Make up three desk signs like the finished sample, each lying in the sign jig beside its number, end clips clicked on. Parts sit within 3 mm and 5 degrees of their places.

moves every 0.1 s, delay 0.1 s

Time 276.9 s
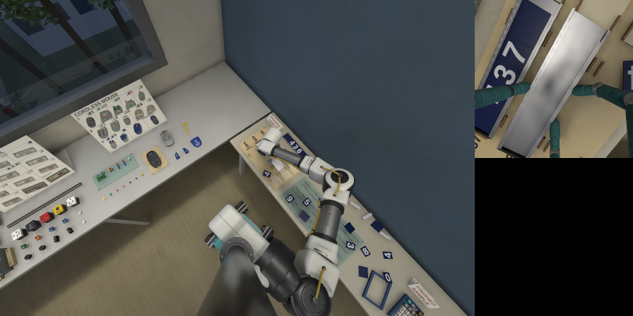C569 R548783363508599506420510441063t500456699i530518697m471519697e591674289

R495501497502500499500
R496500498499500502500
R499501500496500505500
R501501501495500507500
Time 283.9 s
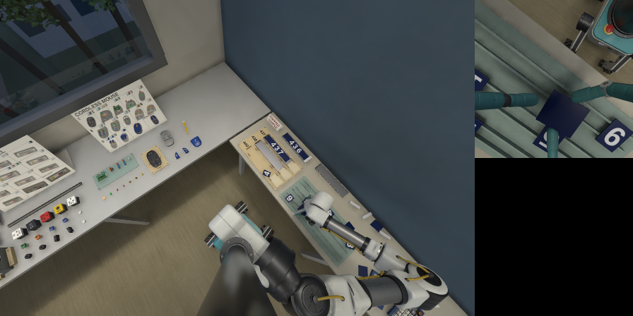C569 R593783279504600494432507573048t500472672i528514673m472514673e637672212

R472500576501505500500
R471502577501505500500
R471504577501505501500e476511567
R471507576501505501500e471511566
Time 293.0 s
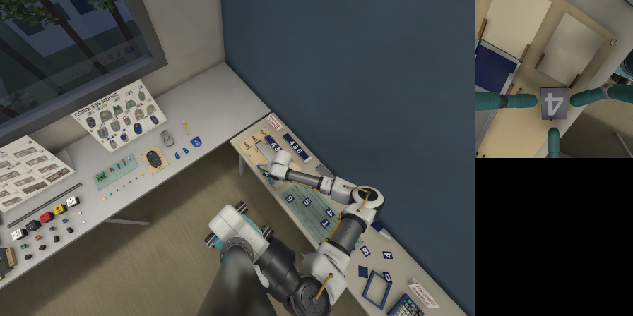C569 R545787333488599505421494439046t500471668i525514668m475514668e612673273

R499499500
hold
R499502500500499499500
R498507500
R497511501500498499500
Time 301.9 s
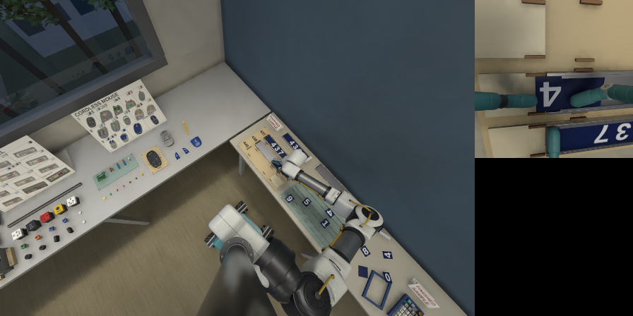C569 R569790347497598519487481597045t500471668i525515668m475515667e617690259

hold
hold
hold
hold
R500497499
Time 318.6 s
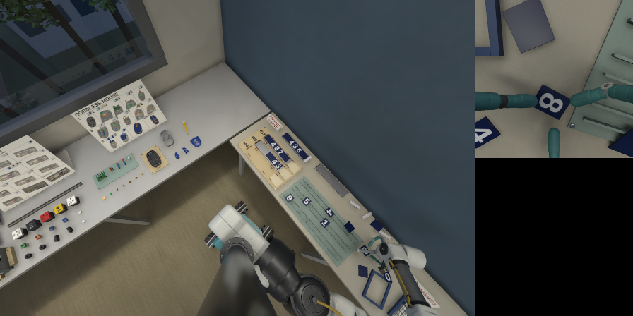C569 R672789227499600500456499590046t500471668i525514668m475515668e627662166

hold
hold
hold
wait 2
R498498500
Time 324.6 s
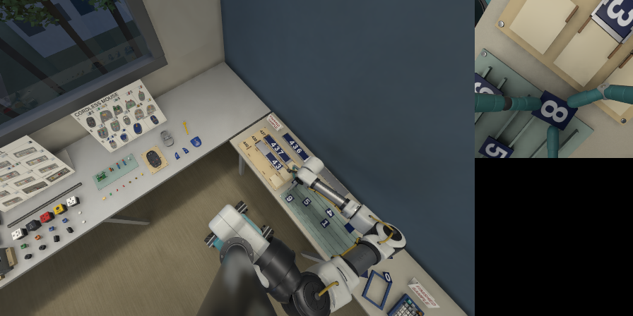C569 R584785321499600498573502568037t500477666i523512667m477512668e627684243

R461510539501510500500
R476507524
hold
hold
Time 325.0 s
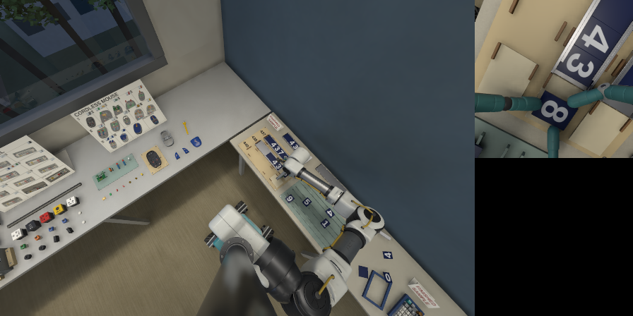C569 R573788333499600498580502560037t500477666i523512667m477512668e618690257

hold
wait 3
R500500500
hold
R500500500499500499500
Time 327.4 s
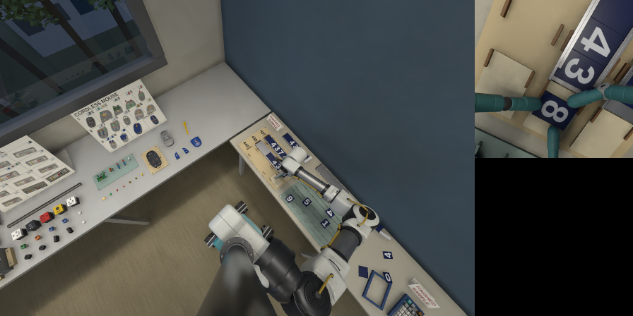C569 R572791334500600496581503558038t500476666i523512667m477512668e615692260

Rt500497500
hold
Ri501501500
R499498500
R499496500
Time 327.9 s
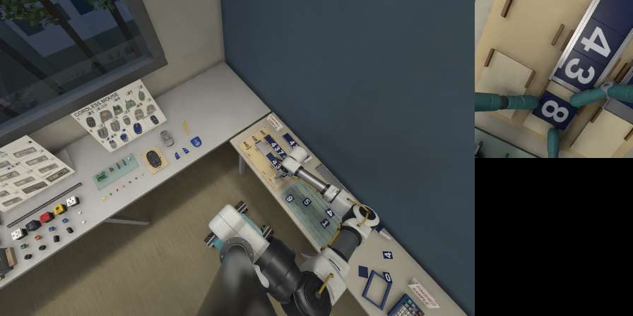C569 R572791334499600496581503558045t500473666i526514667m474514668e615692260

R498495499502500502500
R498494497505500507500t500499501
R498496495508500511500t500498501e517501472
R497497494510500514500t500498501i499500500
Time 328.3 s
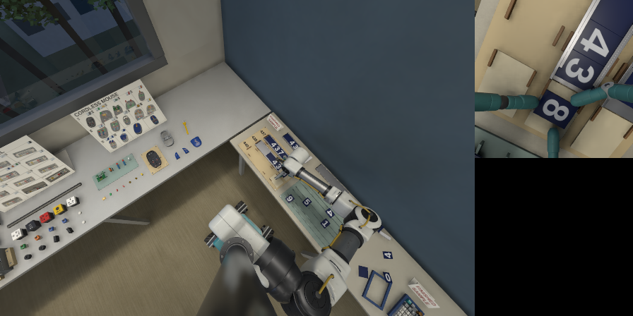C569 R572790333496600499581504558045t500472666i526514667m474514668e617692258

R495498499509501512500
R491498507506500508500
R487499515
R486499518
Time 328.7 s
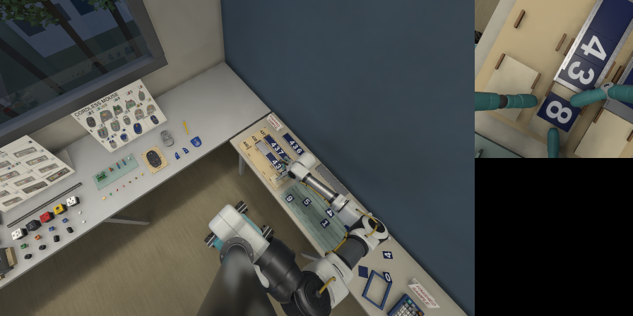C569 R569789335483598508581509558046t500471667i525514667m474514668e620693250

R488499516
R493499509
R496499504
hold
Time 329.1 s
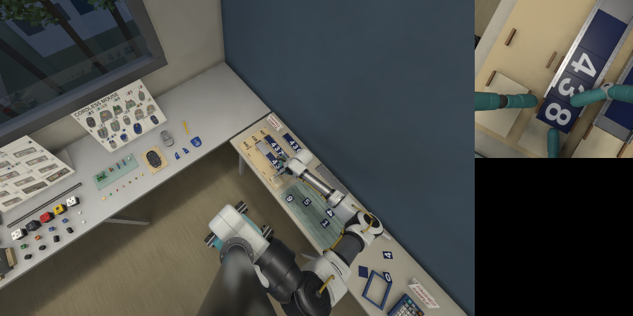C569 R566789339483598508580509559046t500471667i525514667m474514668e618694254

hold
R493499506
R488500512
R483500517
R483500519
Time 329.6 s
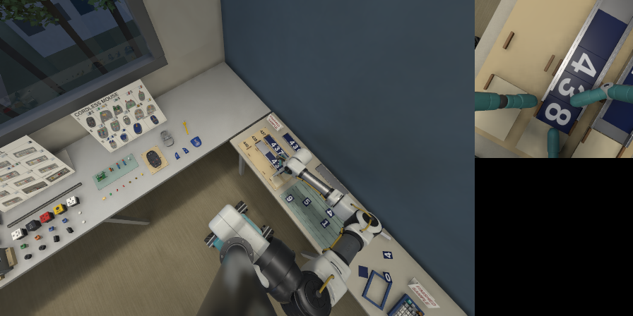C569 R565789340483598508580509559046t500471667i525514667m474514668e617694255

R488499514
R492499508500500500500
hold
hold
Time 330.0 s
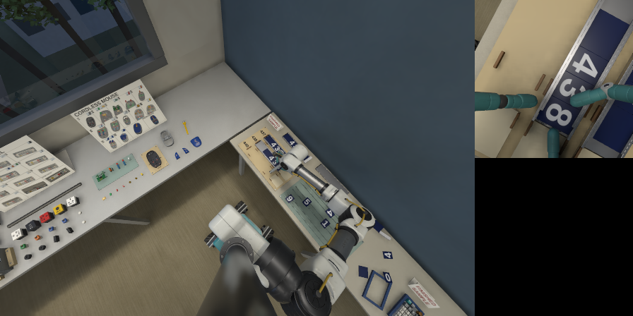C569 R561790345483598508580509559046t500471667i525514667m474514668e613695260

hold
R499496499
R500493498e504493500
R500489499
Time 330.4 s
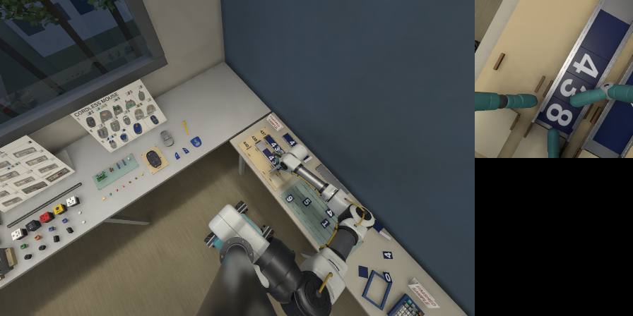C569 R560789345483598508580510559046t500471667i525514667m474514668e613695260

R502487497t500496507i503502507m498502506
R510485489499501501500t500495511i505503511m496503510
R522484478498501501500
R537485464497501501500
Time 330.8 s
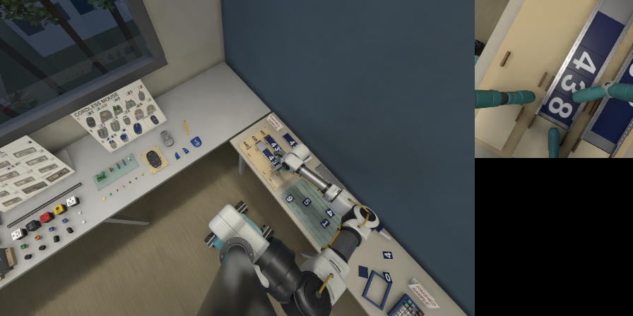C569 R562785343482598508581510558056t500466676i530517676m470517676e615693259

R547487454496500501500
R553488448496500502500e533482448
R556490446495501502500e530480447
R556491445494501502500
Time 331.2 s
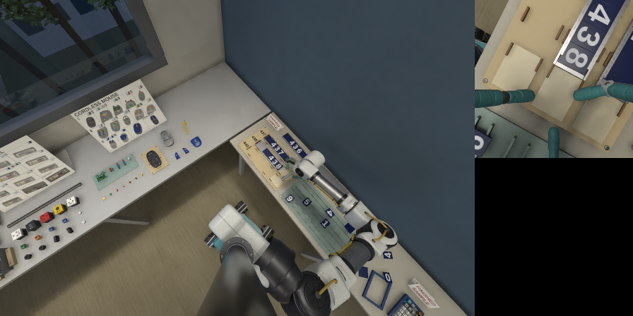C569 R577781329481598504581513557057t500466678i530517678m470517678e625689246

R556492445493501503500
R556493445493501503500
R556494445493501503500
R556496445493501502500e512483455
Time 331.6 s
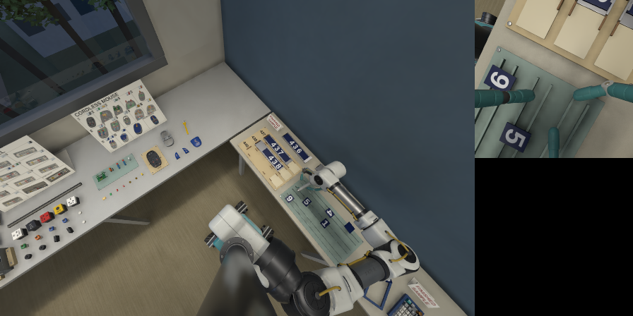C569 R595780311478598498581519555057t500466678i530517678m470517678e632683229

R556497446493501502500e510482459
R557498446493501502500
R557499446493501503500
R557500445493501502500
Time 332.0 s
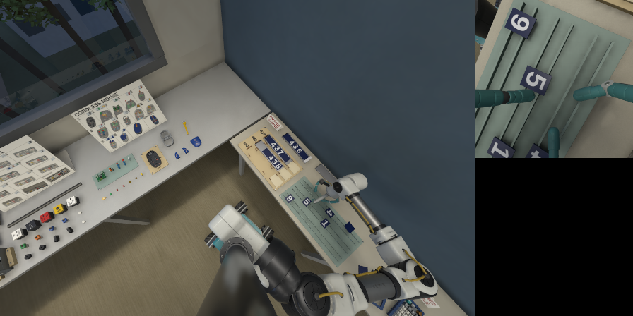C569 R614779293475597492581525553057t500466678i530517678m470517678e635677215

R556501445493500502500
R556502445493500502500
R556503445493500502500e500493479
R556505445494501501500e500493481
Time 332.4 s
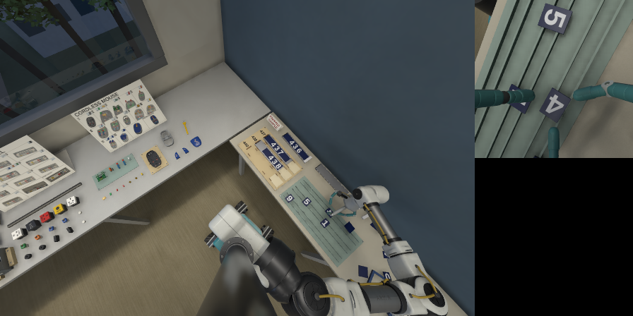C569 R632779276472595485580532550057t500466678i530517678m470517678e636675204

R554506446495501501500
R547508453
R536508463497500501500
R522506477498500500500
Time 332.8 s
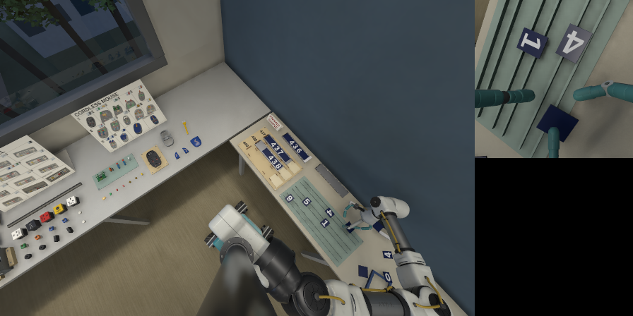C569 R649782259470593481580536548057t500466678i530517678m470517678e635673198

hold
hold
hold
hold
hold
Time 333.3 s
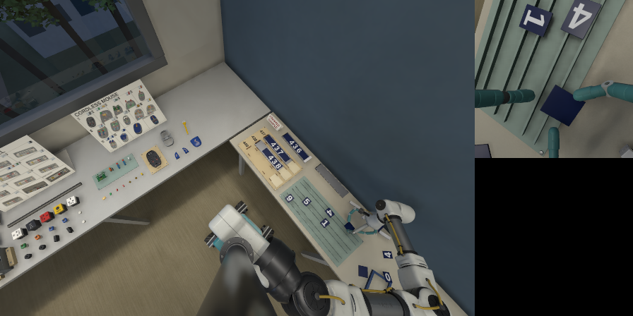C569 R653783255470593479580536547057t500466678i530517678m470517678e635674197

hold
hold
R498498501
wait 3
R497504498
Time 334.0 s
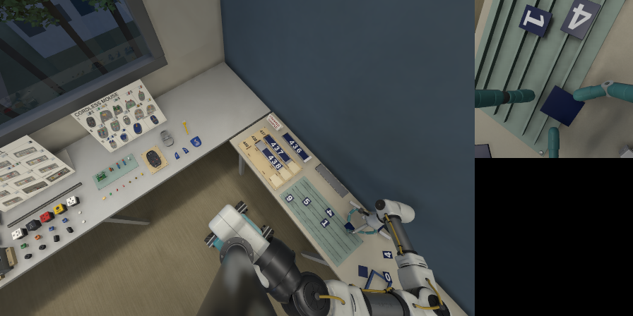C569 R653783255470593479580536547057t500466678i530517678m470517678e635674197

R496510496501500500500
R495514495
R495513495
R496509497
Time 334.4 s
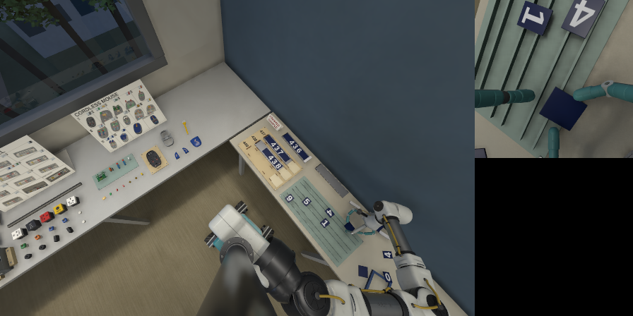C569 R652787254470593480580536548057t500466678i530517678m470517678e635675197

R496506498t500503493i497498493m503498493
R496504499t500502499i497499499m503499499
R497504499t500504498i495497498m505497498
R497502499t500502496i501500500m500501500
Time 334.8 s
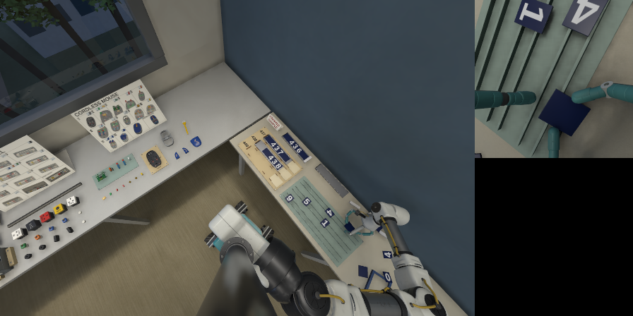C569 R651789253470593480580536548051t500468675i528516675m472516675e635676196

Rt500502498i497498498m503499498
Rt500501500i496498498m504498498
R498498500
R499495500i496499499
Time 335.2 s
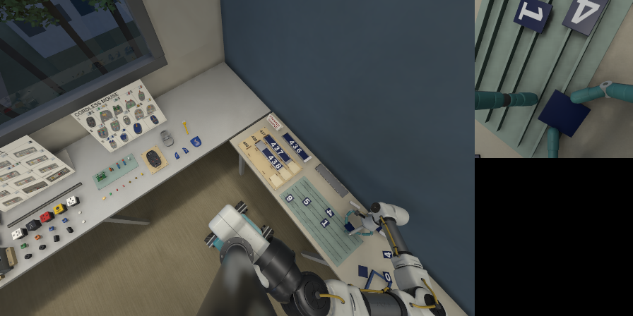C569 R651789253470593480580536548048t500471673i527514673m473515673e634676196

R500490501
R500484501
R500481501
R499484500
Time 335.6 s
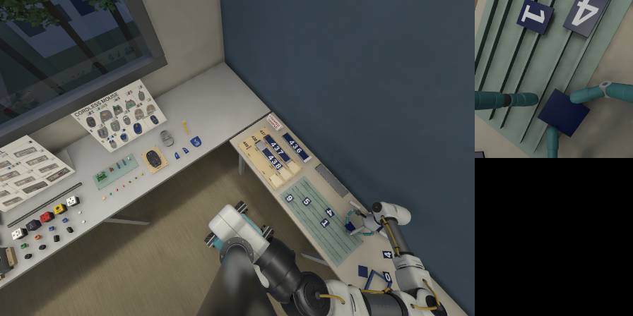C569 R652786253470593480580536548047t500471673i527514673m473514673e635675196

hold
R499495500
hold
hold
hold
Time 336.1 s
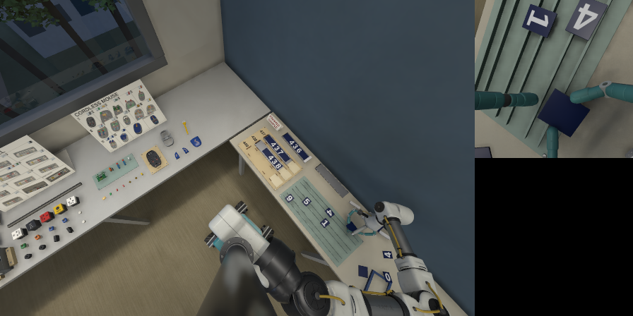C569 R652783254470593480580536548047t500471673i527514673m473514673e635674195

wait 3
R487495512502496499500e501497503
R474491525504491499500e502495507
R458489541507483499500
R447490550508476499500
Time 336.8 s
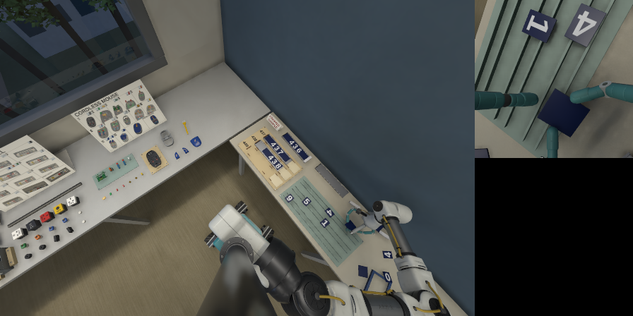C569 R649783257471594481579535551047t500471673i527514673m473514673e635673196

R440492556510470498500
R437494558511465498500
R436495559511461498500e500509535
R437497559510459497500e499509543
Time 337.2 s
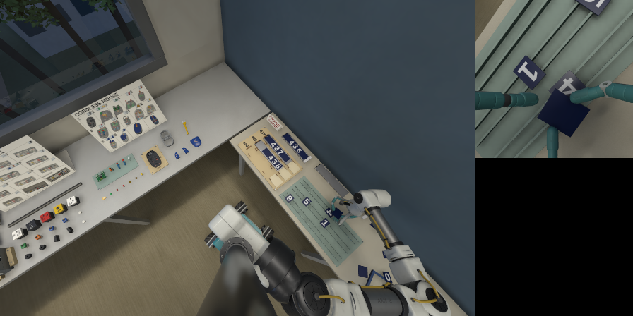C569 R632781273479596482560527575047t500471673i527514673m473514673e635674202

R437498559510457497500e497509550
R437500559509456496500e494510555
R437502558508455496500e490511560
R437503558506455496500e486511564
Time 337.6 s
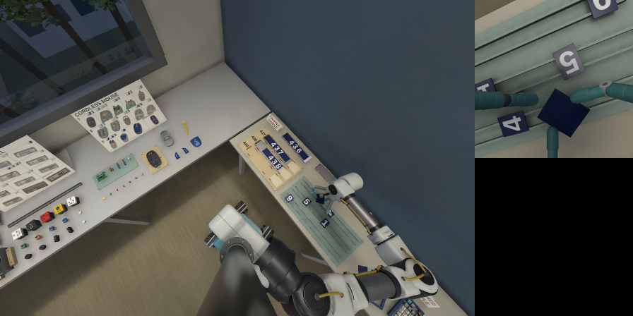C569 R613781292489598485519517597047t500471673i527514673m473514673e635678218

R437505558505457496500e480511569
R437506559504460495500
R438508558503464495500
R439509557502468496500
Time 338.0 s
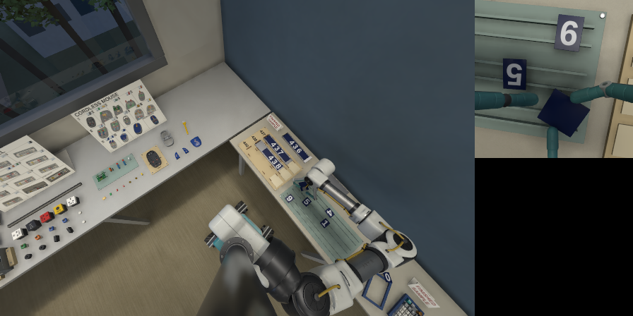C569 R595782311500599489472511595047t500471673i527514673m473514673e629681240

R448511548501475497500
R459510538501482498500
R475507523
R487503511
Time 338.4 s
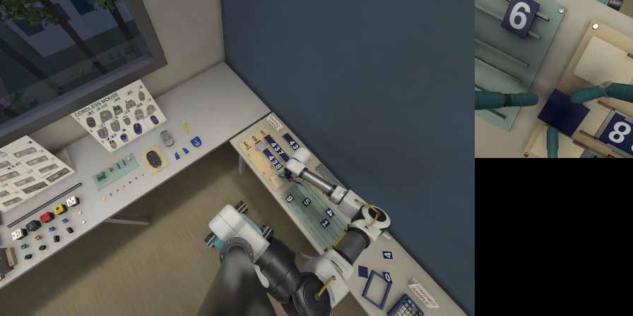C569 R578786327507599491444512582047t500471673i527514673m473514673e618685259

hold
hold
hold
hold
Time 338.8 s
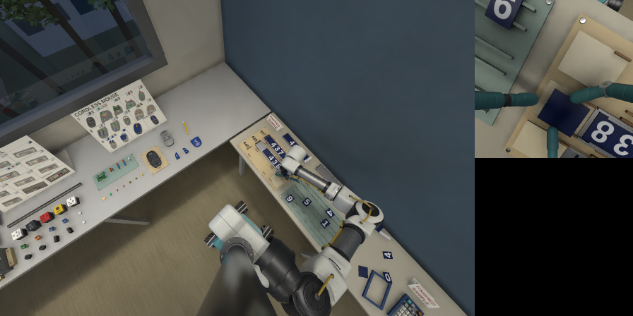C569 R576787330508599492442511580047t500471673i527514673m473514673e616686262

hold
hold
hold
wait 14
R499502499502498496500e500498502
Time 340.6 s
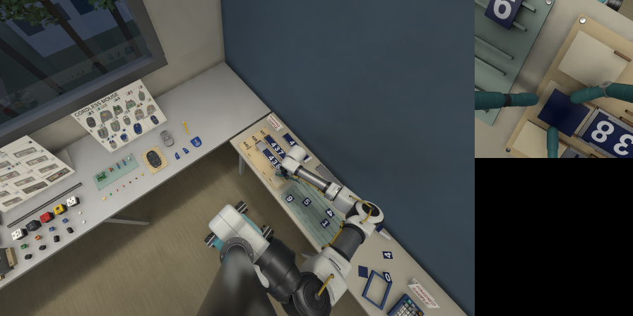C569 R576787330508599492442511580047t500471673i527514673m473514673e616686262

R499504499503498494500
R499505499503498494500
R498504500
hold
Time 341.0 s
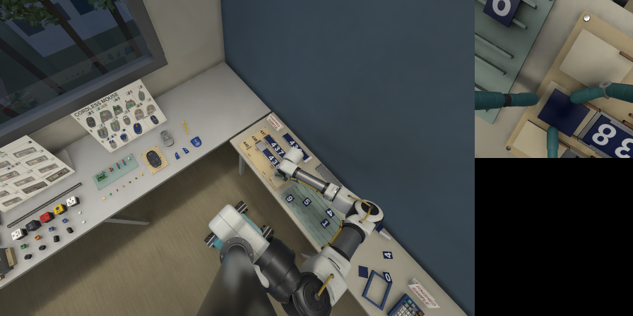C569 R576788330513599495441512580047t500471673i527514673m473514673e616686263

R497502499
R498501500498500504500
R498502500495500507500
R500501501495500507500m504500499
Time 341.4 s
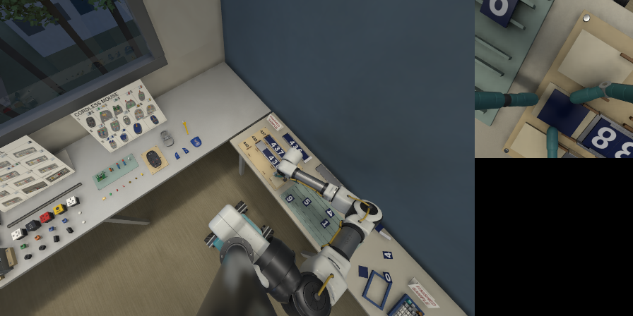C569 R576789330511599493440512579047t500471673i527514673m472514673e616686263

hold
R499499500t500498502i498501502m502501502
R499497499t500495507i502503507m499503507
R499495499t500493510i504504510m496504510
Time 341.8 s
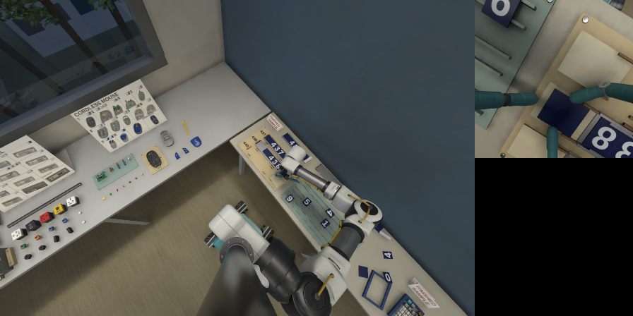C569 R575789330507599491440512579049t500469676i527514675m473514675e616686263

R499495499i505504509m496505509
R499495499i506505507m494505507
R498495500501500501500i506505505m494505505
R498495503506500505500i506504504m494505504
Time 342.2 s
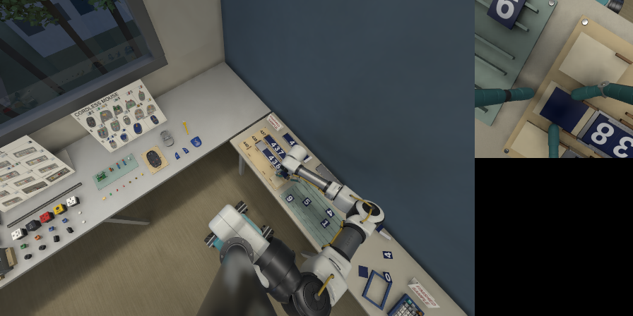C569 R576787330507599491440511579057t500464683i529517683m471517683e616685263

R498495505513500509500i503502501
R499495506518500513500i499499498m499501500
R499495507520500514500i498498498m502498498
R496497510515500511500
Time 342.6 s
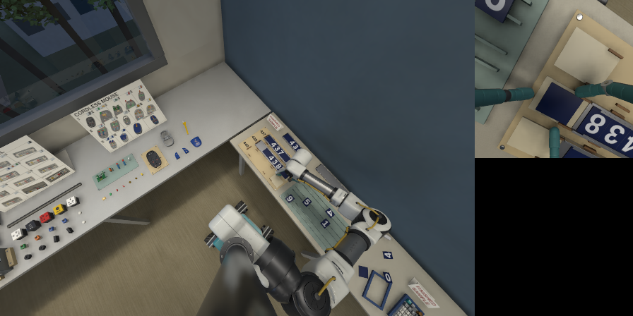C569 R575786332497600504439495579063t500464683i533519684m466520686e621686255

R492499513509500507500e503505489
R489499517m501499499e496502506
R488500517e493501513
R490500512
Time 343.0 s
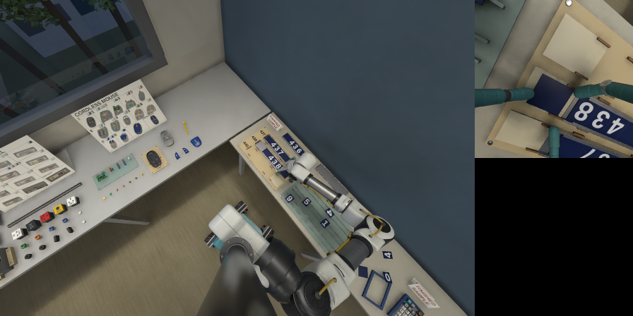C569 R572785338489598515440482578060t500464683i532518684m469518684e623688250

hold
hold
hold
hold
hold
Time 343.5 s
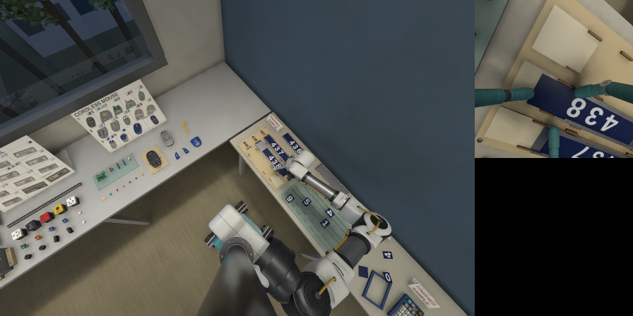C569 R570785340489598515441481578060t500464683i532518684m469518683e621689252

hold
R499500499
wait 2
R499500500
hold
Rt500499501
hold
R495500504
R488500511
R482500518t500499500
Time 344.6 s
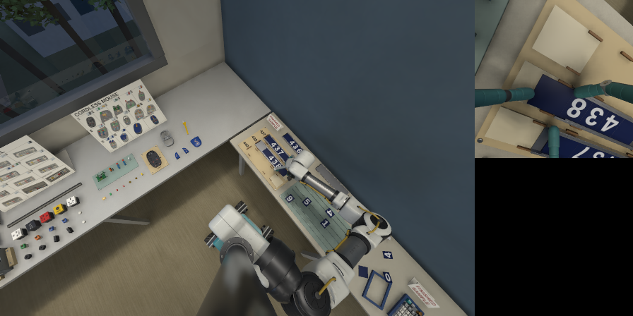C569 R570785340489598515440482578060t500464684i532518684m469518683e621689252

R480500522
R479500524
R481500524
R483500521501500500500
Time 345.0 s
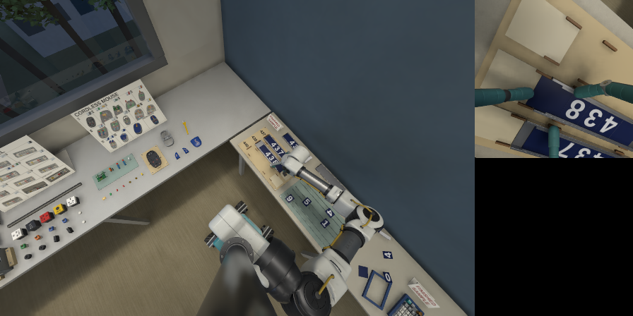C569 R564785347489598514440482578060t500463683i532518684m469518683e617690259

R487500516
R492499510
hold
Rt500500501
